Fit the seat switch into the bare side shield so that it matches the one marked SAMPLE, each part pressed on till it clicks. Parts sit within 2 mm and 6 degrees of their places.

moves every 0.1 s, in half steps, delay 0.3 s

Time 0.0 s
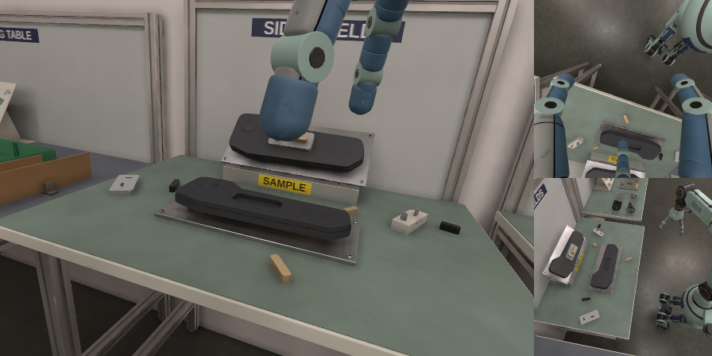C518 R519501288500600500411501545142t500418647i571541647m429541647e436448262

hold
B503499501
B511497503
B522494506
B534491508
B543489510
B551487513
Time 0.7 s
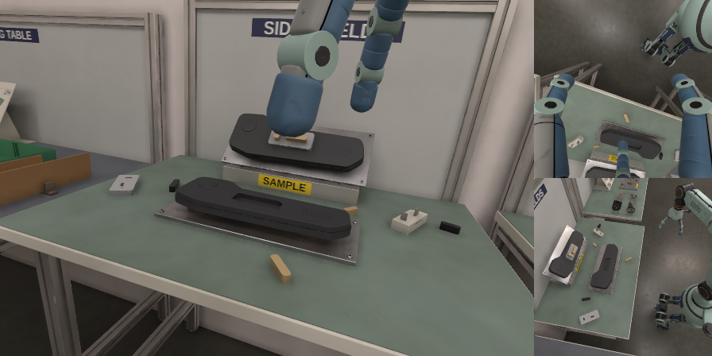C518 R520501290501600500411501545142t500418647i571541647m429541647e437448264

B557485515
B561484516
B563484516
B563484516
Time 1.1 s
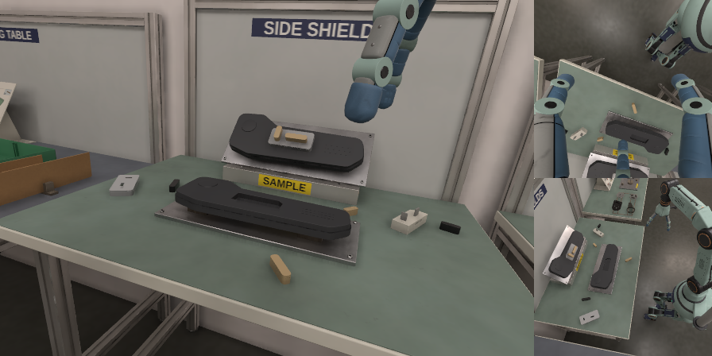C518 R533501309501600500409501542142t500418647i571541647m429541647e449448278

B561485515
B558485515
B553486514
B544488511
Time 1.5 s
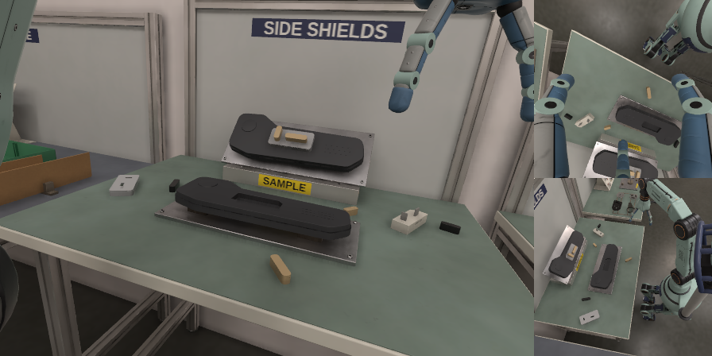C518 R549501337501600500407501537142t500418647i571541647m429541647e466448301

B535491509
B525494506
B515497504
hold
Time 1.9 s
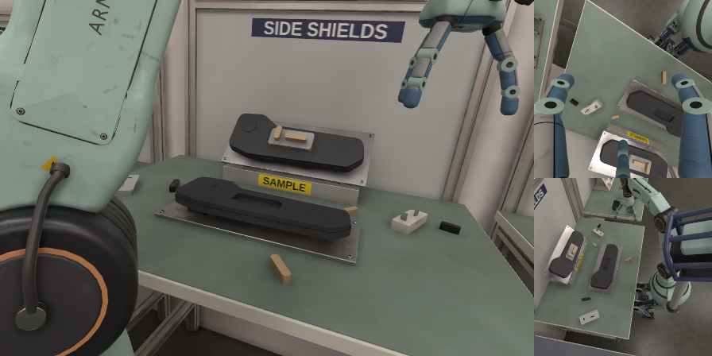C518 R560501359500600499406500534142t500418647i571541647m429541647e480448321

hold
hold
hold
hold
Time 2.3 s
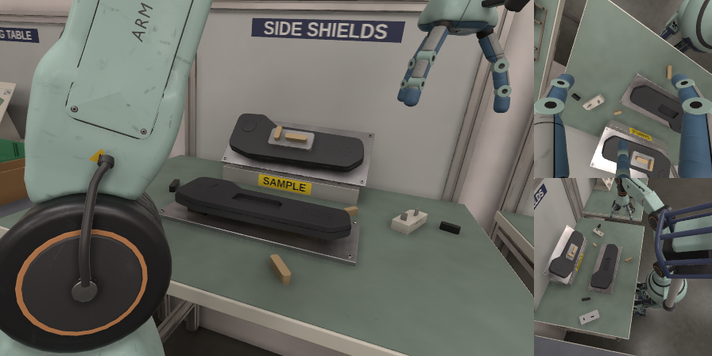C518 R562501365500600500405501533142t500418647i571541647m429541647e484449328

hold
hold
hold
hold
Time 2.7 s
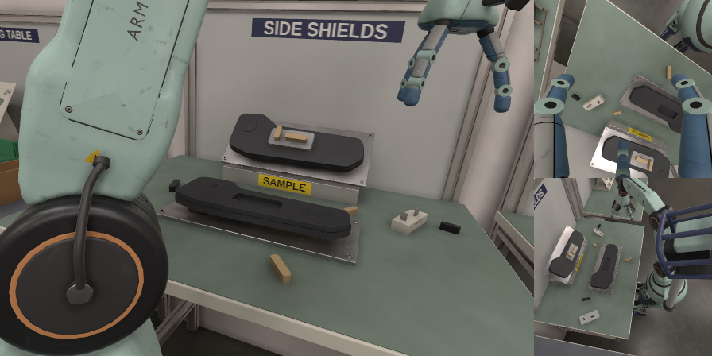C518 R562501364501600500406501533142t500418647i571541647m429541647e484448328

R505510509500502500500t500509500i492495500m508495500
R511524522500506500500t500512500i490494500m510494500
R521544540500510500500t500511500i491495500m509495500
R527562554500514500500t500508499i491495499m509495499
R532572561500518500500t500506500i491495500m509495500
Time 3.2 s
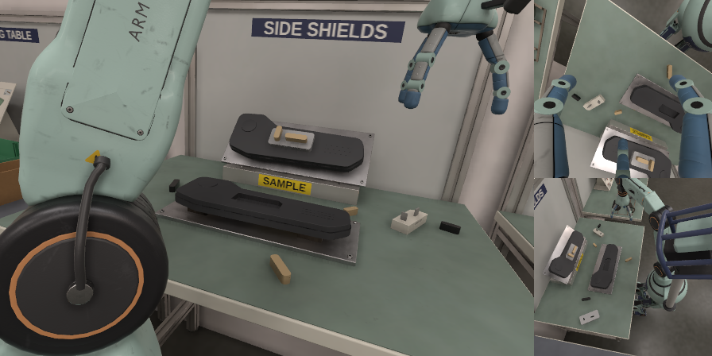C518 R563502365501600500406501534136t500424647i566538647m434538647e484449328

R535576565500518500500t500505500i491495500m509495500
R535578566502518499500t500506500i490494500m510494500
R536576568502518499500t500507500i496498500m504498500
R534578569502518499500t500508500i496498500m504498500
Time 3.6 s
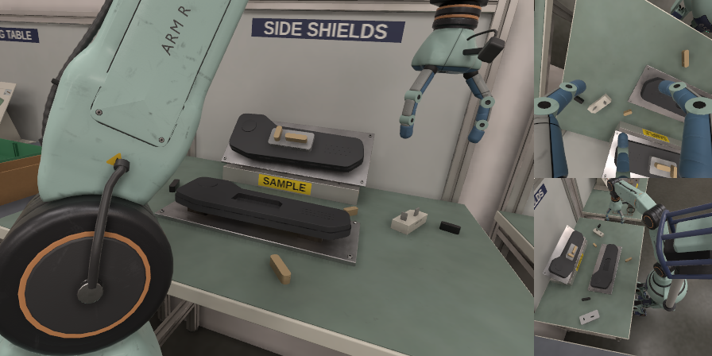C518 R569516377500600499410501544110t500435647i554531647m446531647e492452333

R534578567502518499500t500508500i497499500m503499500
R535578566502518499500t500499500i494497500m505497500
R536578568500518500500t500500499i499499500m501499500
R536576568501520497500t500502500
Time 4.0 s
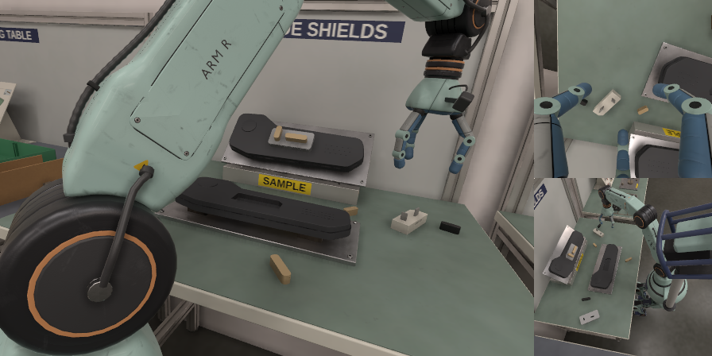C518 R577533392500600499417500556094t500444647i547527647m453527647e504461343

R535576566501518497500i496498500m504498500
R533572559502516499500i501500500m499500500
R526568550502514499500t500501500m499500500
R518548532502510499500i502501500m498501500
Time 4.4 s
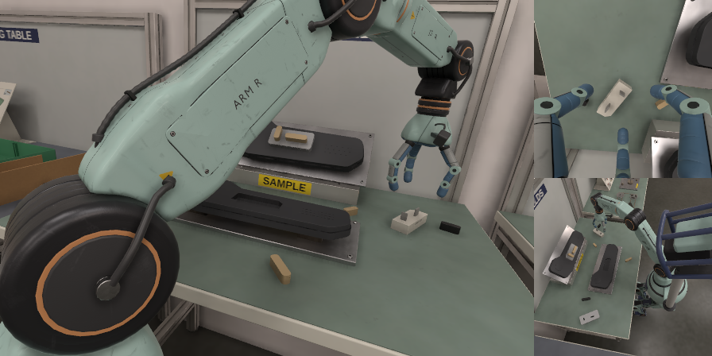C518 R584550407500600499426500567089t500446646i545526647m455526647e515475353

R509530516
R504514505
R501504502
hold
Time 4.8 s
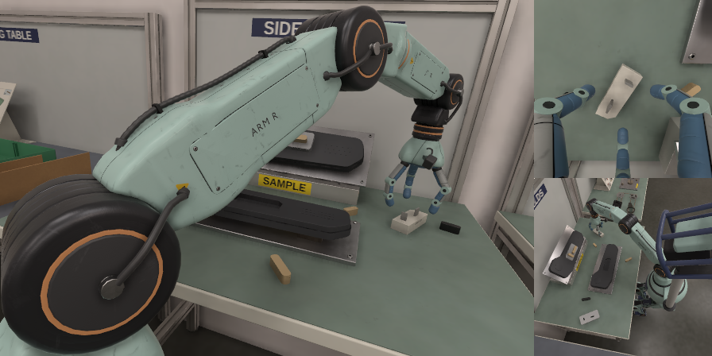C518 R589562416499600499432500573087t500448647i545526647m455526647e522489361

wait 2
R501506502t500512500i490494500m510494500
R503514503
R503526503t500512500i490494500m510494500
R503534503t500502499i497499499m503499499
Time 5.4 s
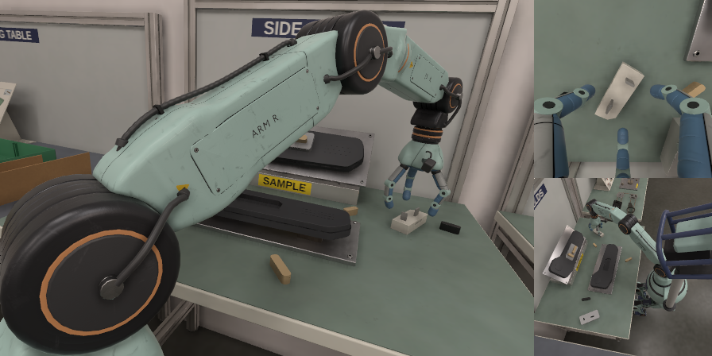C518 R590563416500600500432500573087t500448647i545526647m455526647e523491362

R501530504t500506499i493496498m507496498
R501522502t500501500i498499500m502499500
R500512500t500504499i495497499m505497499
Rt500507499i491495498m509495498
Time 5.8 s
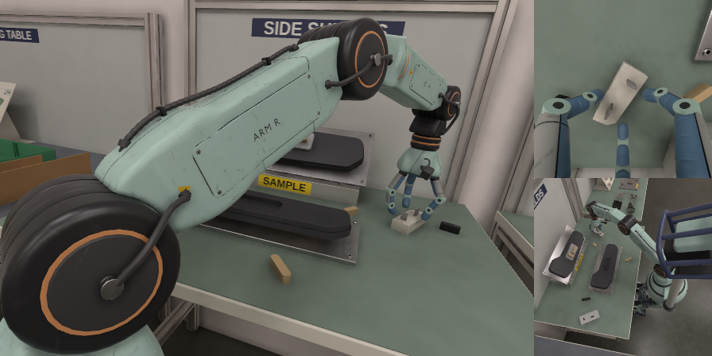C518 R590568417500600500432500573063t500461647i534520647m465520647e524493363

R500502500t500509498i489494497m511494497
Ri492495498m508495498
Rt500510498i494494498m506494498
Rt500509499i496494499m504494499
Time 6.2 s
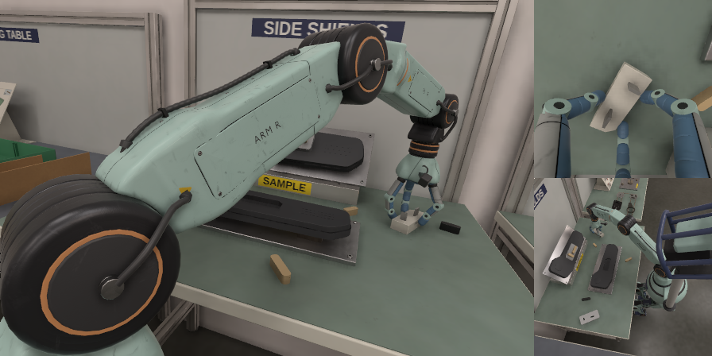C518 R590572417500600500432500573053t500464646i529517645m471517645e524494363

Rt500508498i498495499m502495499
Rt500506499i500495500m501495500
R500496500t500505499i501496500m499496500
R500472500i501496500m499496500
R500444500
R500430500m499496500
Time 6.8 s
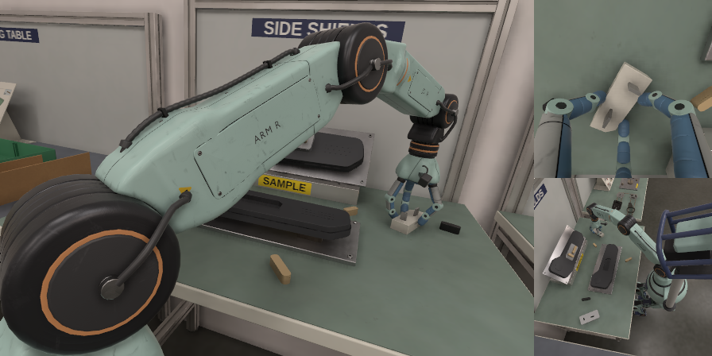C518 R590571417500600500432500573049t500465646i526517646m474517646e524494363

R500436500
R500462500
R500486500
hold
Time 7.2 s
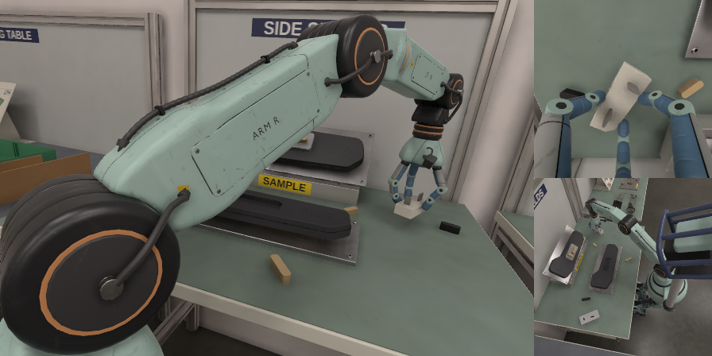C518 R590560417500600500432500573050t500464647i527516646m473516646e523492362

hold
R485498500500504500500
R467494502500512500500
R441484506502524499500
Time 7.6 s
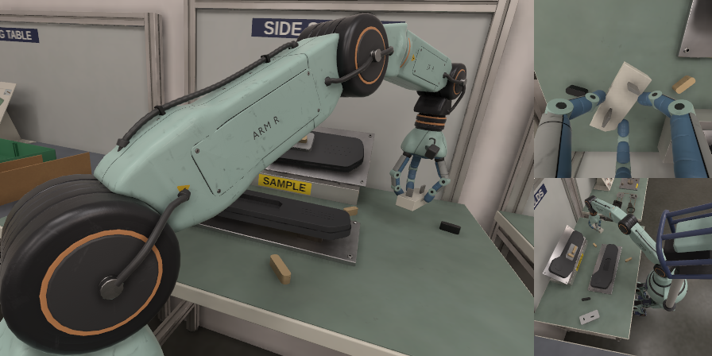C518 R590557417500600500432500573050t500464647i527516646m473516646e523491362

R419480509504534501500
R404478509504540501500
R398478509504542501500
R397478507504542501500
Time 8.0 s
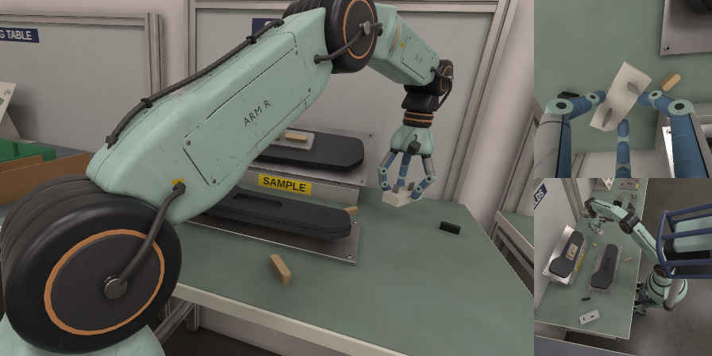C518 R581555418500600501442499581050t500464647i527516646m473516646e518484361

R398480503504540501500
R397486492504538501500i502496500
R397492484503536501500
R396496476503534501500
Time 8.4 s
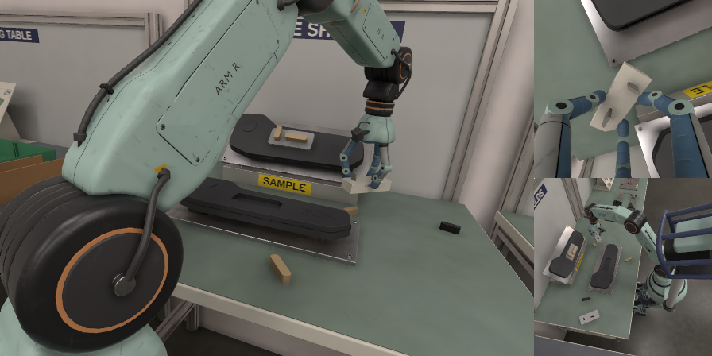C518 R559550420501600505470495595050t500464647i527516646m473516646e503468356

R399500473503532501500
R399502471502530499500
R399502471502530499500
R396502470502532499500
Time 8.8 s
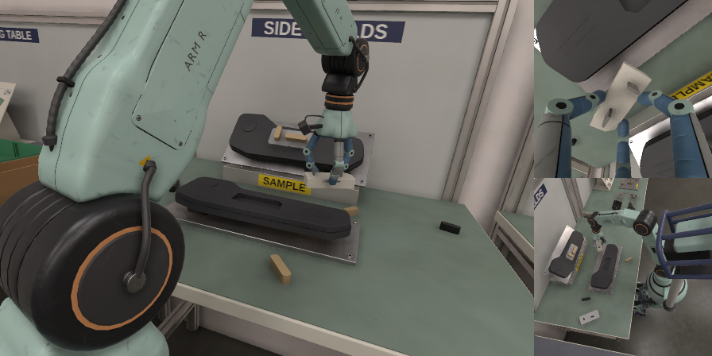C518 R536549417504600508496492600050t500464647i527516646m473516646e488457347

R401502470502530499500
R417506476502526499500
R436510482503520501500
R461512489501512502500
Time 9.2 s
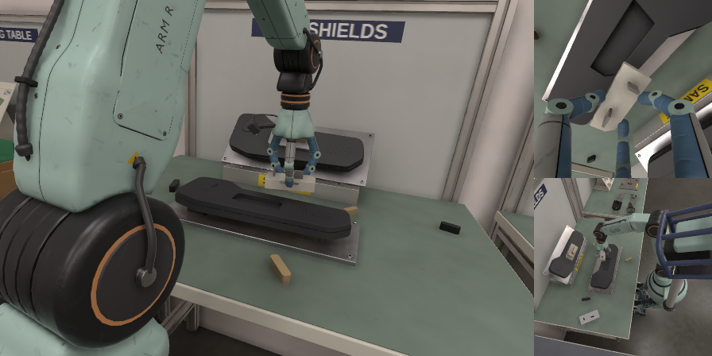C518 R514550410507599509520490598050t500464647i527516646m473516646e477450336

R484510495
R496506499
hold
hold
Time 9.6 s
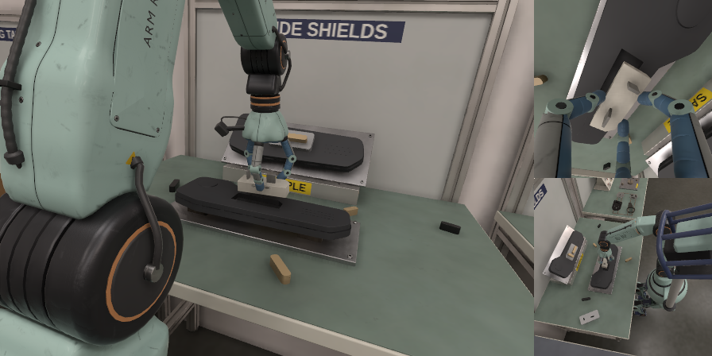C518 R502552407509599509532488594050t500464647i527516646m473516646e472447329

R500500500500502500500
hold
hold
hold
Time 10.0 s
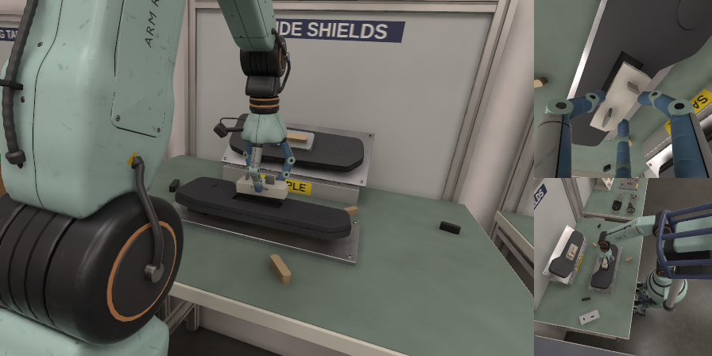C518 R502552407508599509532489594050t500464647i527516646m473516646e472447330

R497504499
R493510498
R493514498
R493514498
R495514497
